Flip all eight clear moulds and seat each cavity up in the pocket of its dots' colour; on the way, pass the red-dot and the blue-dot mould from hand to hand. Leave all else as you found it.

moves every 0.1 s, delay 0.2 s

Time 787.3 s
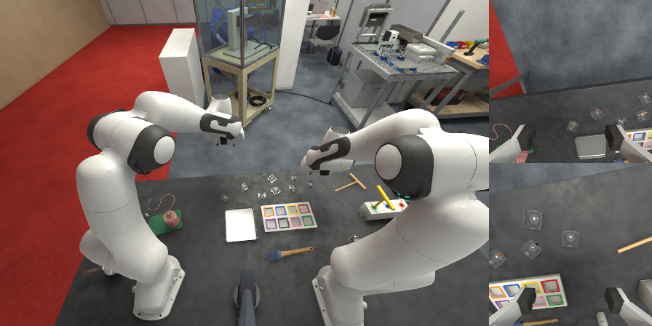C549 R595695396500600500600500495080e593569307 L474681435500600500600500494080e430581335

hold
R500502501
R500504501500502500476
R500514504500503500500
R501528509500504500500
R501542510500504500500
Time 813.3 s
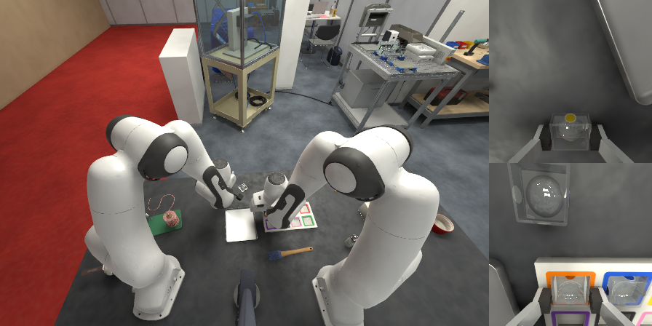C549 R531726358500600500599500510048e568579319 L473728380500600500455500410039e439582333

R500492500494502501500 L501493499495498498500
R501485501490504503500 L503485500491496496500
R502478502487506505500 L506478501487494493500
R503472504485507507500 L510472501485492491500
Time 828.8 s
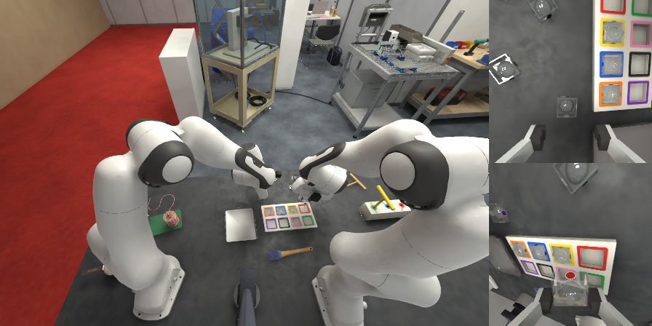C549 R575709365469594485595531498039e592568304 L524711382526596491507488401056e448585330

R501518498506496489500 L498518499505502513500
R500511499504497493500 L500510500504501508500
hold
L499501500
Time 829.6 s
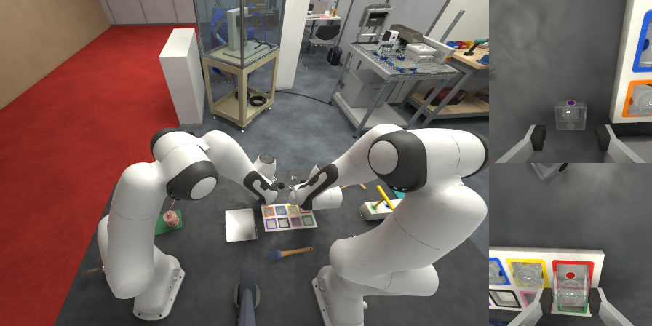C549 R577721363494600492599507509039e593572315 L524722382500600500504500400056e461591326

R501506500 L500507500
R501506500 L500510500
R500504501 L500511500
R501503501501500500500 L500510500
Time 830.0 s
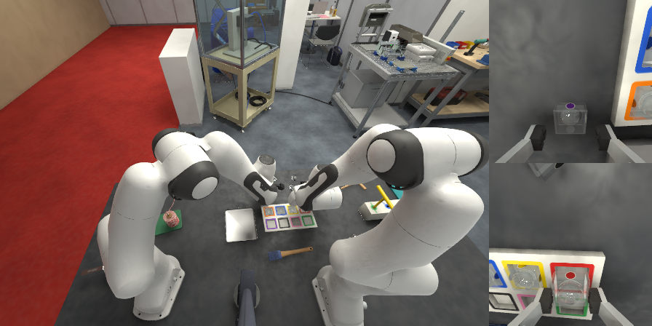C549 R578723363494599492599507509039e593573316 L524724382500600500502500400056e461592327

R501503501502500499500 L499509500500501500460
R501503501503500497500 L500505500500501500460
R500504500504500496500 L500503500500500500460
R499504499504500497500 L500501500500499500460
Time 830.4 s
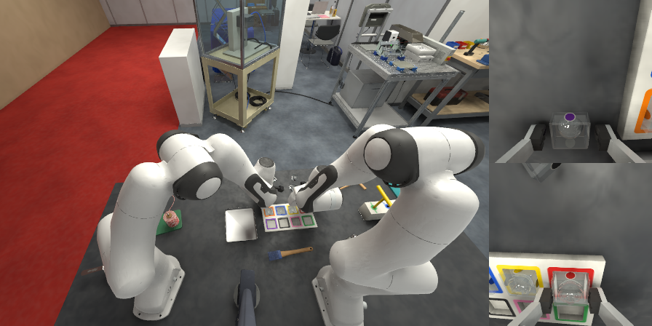C549 R578724363495600494599506509039e593574318 L524728382500600500501500400056e463595328

R499504499504500497500 L499501500500500500490
L500501500500500500490
L500501500500500500490
hold
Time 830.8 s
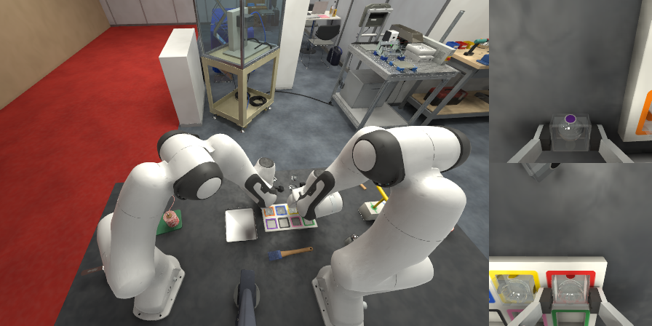C549 R578726363500600500600500509039e588575320 L524729382500600500501500400039e463595329

hold
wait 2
R500500500500500500510
hold
hold
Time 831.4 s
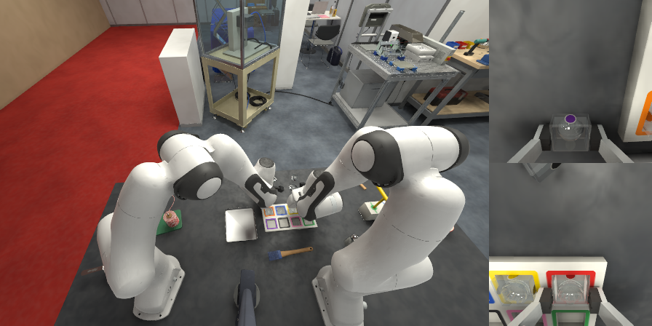C549 R578726363500600500600500510039e588575320 L524729382500600500501500400039e463595329

hold
R500498500499501501500 L499498500498499501500
R499493500496501503500 L499493500494499501500
R499485501492502505500 L500485500489497500500
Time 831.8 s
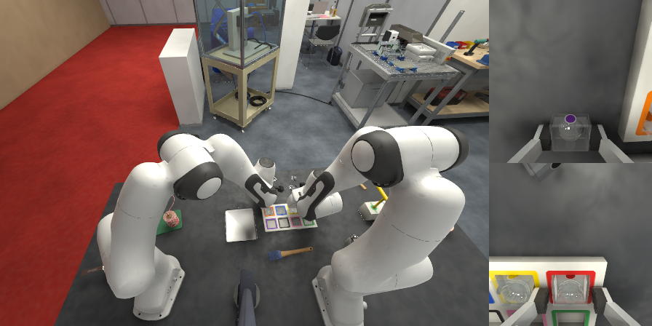C549 R578726363500600500600500510049e588575320 L524729382500600500501500400039e463595329

R497477502488504508500 L501477499485495498500
R494473503486506511500 L502471500484494495500
R491470505486507513500 L502468501486492491500
R490469506488507514521 L502467501489491488500
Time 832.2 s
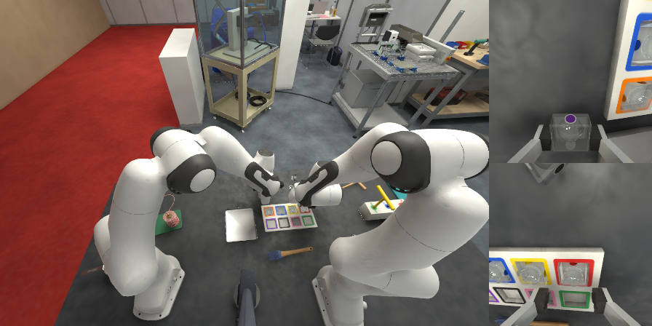C549 R577718363490599486599510504049e594572314 L523721381502598483507483402039e458593331

R488467508490508514500 L502467502492491485500
R487467510491508515500 L502466503494491484500e478482494
R485466511492508515500 L502465503497491483500
R484466512494509516500 L503465503499492482500
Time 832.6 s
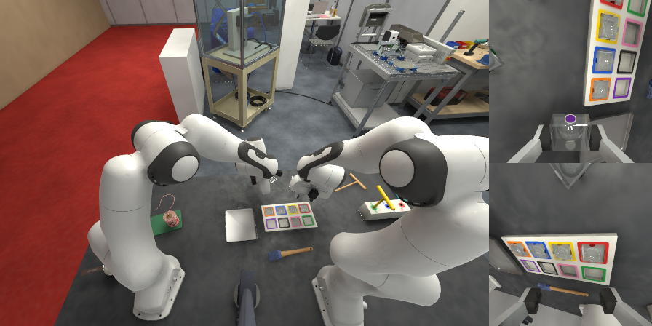C549 R572705366468591473595530489070e593568305 L524707382523593470514467407039e448587333

R483466513496510516500 L502466504499493482500
R483467513497510517500 L503466504500494482500
R482467514498509517500 L504466504501494482500
R482468514499508517500 L505467504501494482500
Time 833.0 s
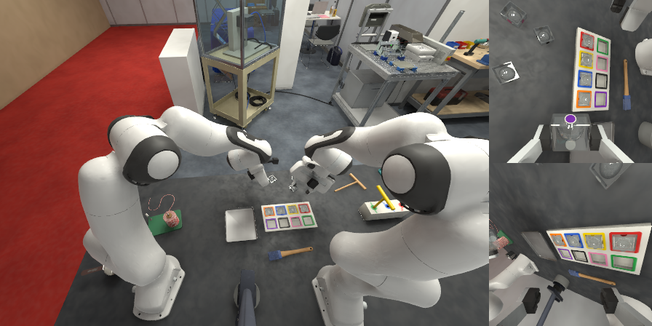C549 R565690372445579473583549474070e591567300 L525692383550582473515461409039e439579328

R481469514500508517500 L504468504501495482500
R481470514501508518500 L505469504501495481500
R481471514502508518500 L506470504501495481500
R481474513502508518500 L506473503501496481500
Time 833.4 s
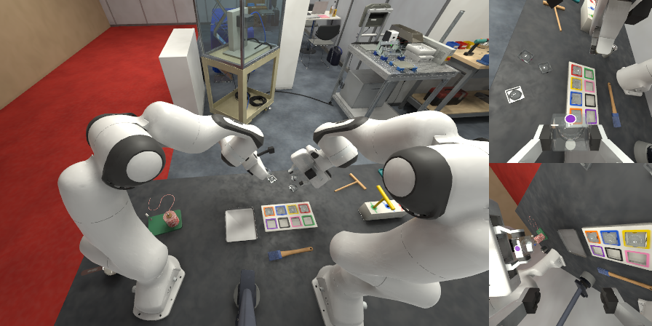C549 R557677378424562481564568465070e591566297 L527678385573566480512460409039e433574323

R480476512502507518500 L507475503501496481500
R481478511501507518500 L508477503501496481500
R482480510501507518500 L508479502500497481500
R483483509501507518500 L509482502500497481500
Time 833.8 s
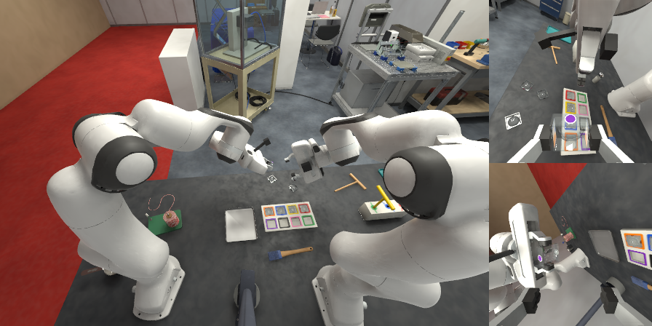C549 R548666383409540492540583461070e591566296 L530666386590542487507459409039e430572319

R483486507500506518500 L510486502499497481500
R485490505499505517500 L510490501498497482500
R487493504498505515500 L508494501498497485500
R491496502498504512500 L507496500498498489500
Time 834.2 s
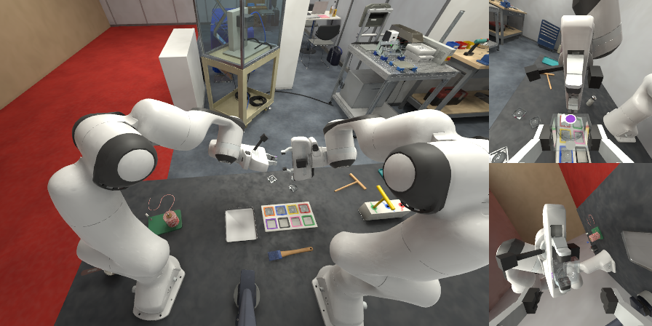C549 R540658387401515501514590459070e592567299 L535658387598516492499458409039e429573321

R495499501499502507500 L505499500498499493500
R498500500499501503460 L502499500499499496500
R499498500500500502460
R499498500500500501460 L500499499
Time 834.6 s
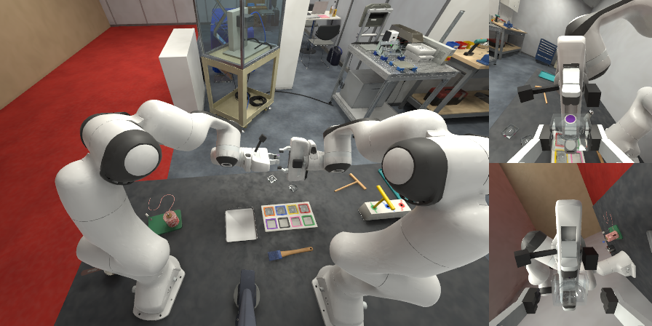C549 R537657387400501505499590457070e594568304 L537657388600502494496456410039e429575325

R500499500500500500460
R500499500500500500460
R500500500
hold
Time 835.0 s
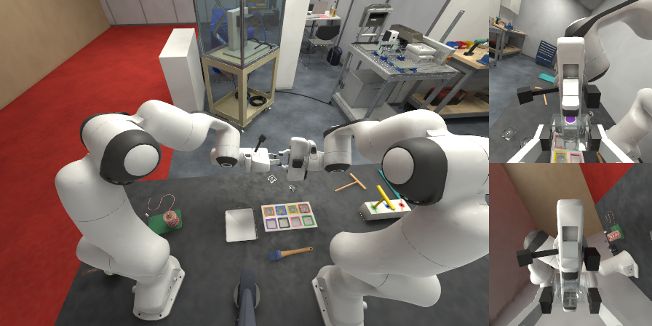C549 R537657387400500506497590456039e594568304 L537656387600500495496456410039e429575325

hold
hold
L500500500500501500517
hold
L500500500500500500500
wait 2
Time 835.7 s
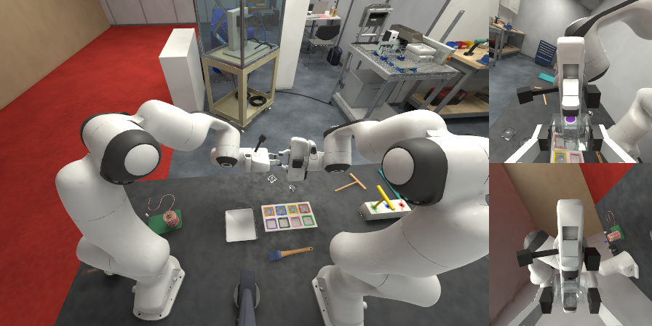C549 R537657387400500506497590456039e594568304 L537656387600500495495456410043e429575325

hold
R502500499500499498500 L499500500498500500500
R505501499501498494500 L498500500494500500500
R507504497502497489500 L496500500489500501500
R508508493502495485500 L494500501485500501500
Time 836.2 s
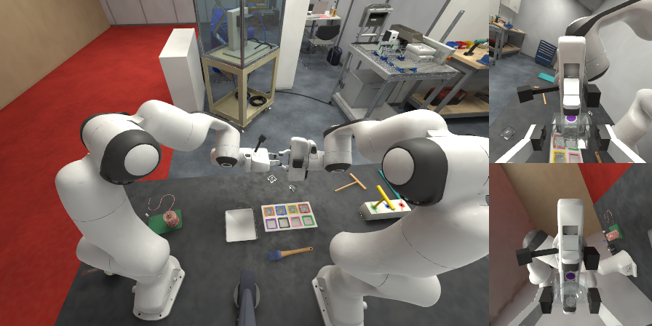C549 R538657387400502504500590456039e594568304 L537657387600500495495454411056e429575325

R507512488503494483500 L493500501483500501500
R505516485502494482500 L493500501482500501500
R502519482501494481500 L493499500482500501500
R500522480501493481500 L493500500482500501500
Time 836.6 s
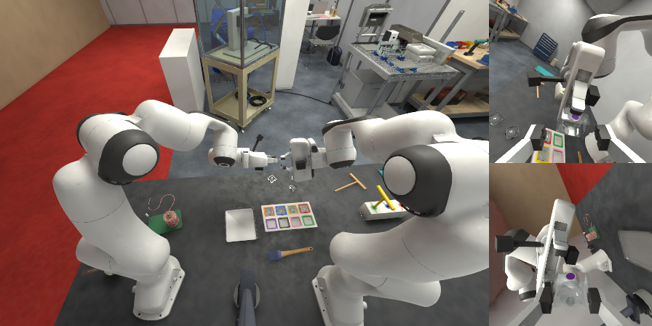C549 R541661383403524498523589461039e591566298 L535657388600500495496434425056e428574325

R499526477501493482500 L493500500482500501500
R497528475501494482500 L493501501482500501500
R495530474501494481500 L493500501482500501500
R494532473501493481500 L493501500482500501500
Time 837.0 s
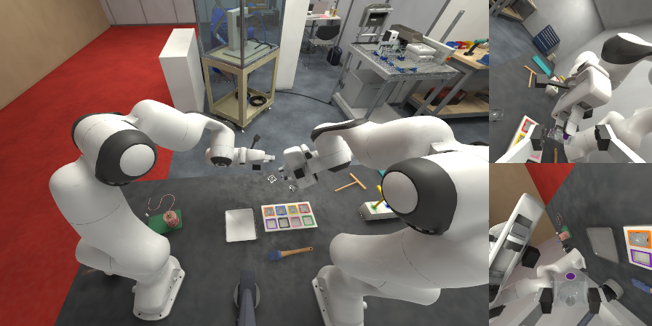C549 R541670375412547490547581465039e587565292 L532657388600500495497417444056e427573324

R493533472501492482500 L494500500483500501500
R493534472502493482500 L494500501483500501500
R493534473502493482500 L494500501482500501500
R492534473502492482500 L494501500482500501500
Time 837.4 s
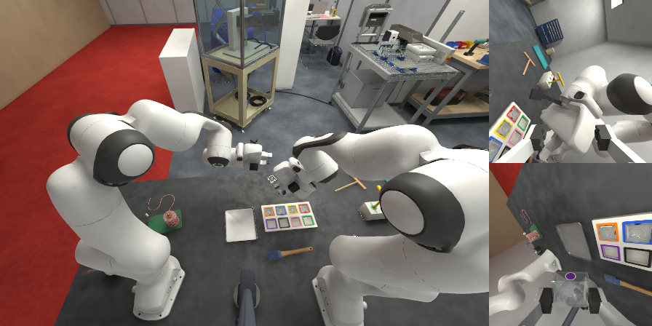C549 R539685362432571481573563474039e583565288 L529657388600500495499404472056e426573323

R492535475503492482500 L495500500482501500500
R493535477504492483500 L496500500482501500500
R494534479505492483500 L496501500482500501500
R494532481506491484500 L497500500482500501500
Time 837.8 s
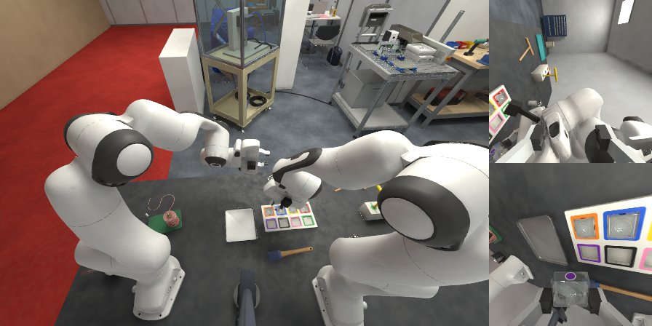C549 R536699352454586478588544484039e581566291 L526657388600500495500400497056e425572322

R495529485507491485500 L498500501483500501500
R496527490509492487500 L498501500484500501500
R497524493510493489500 L499500500485500501500
R498518496509495492500 L499500500488500501500
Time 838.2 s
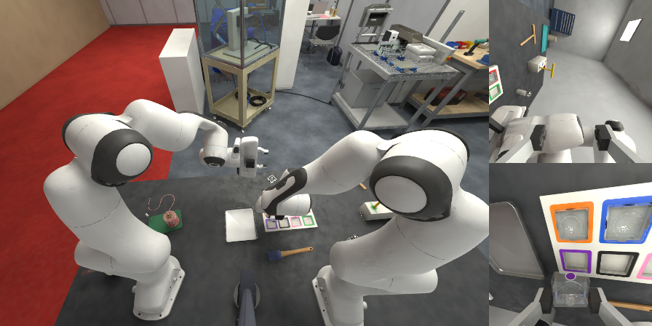C549 R534713344479596481598521499039e581569304 L525657388600500495501403525056e425572322

R499512498507497495500 L500500500492500500500
L500500500
L500500500499500500500
hold
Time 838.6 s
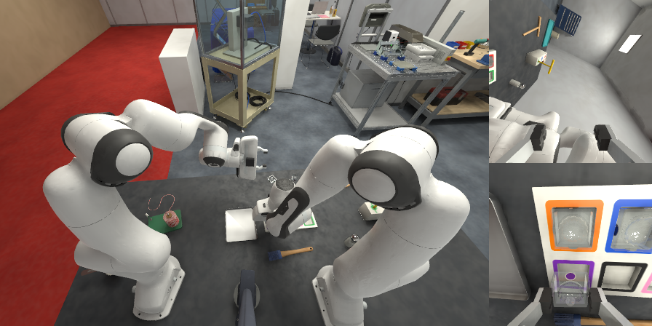C549 R532721342494600492599507509039e575573311 L525657388600500495502410544056e425572322

hold
R501503501
R502506501
R501507500
R501506500
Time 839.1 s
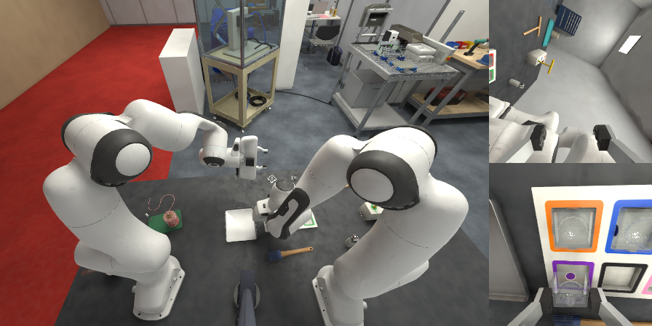C549 R533722342494600493599507509039e574573311 L525657388600500495502410544056e425572322

R501504501
R501502502501500499500
R501503500503499497500
R500504499505500496500
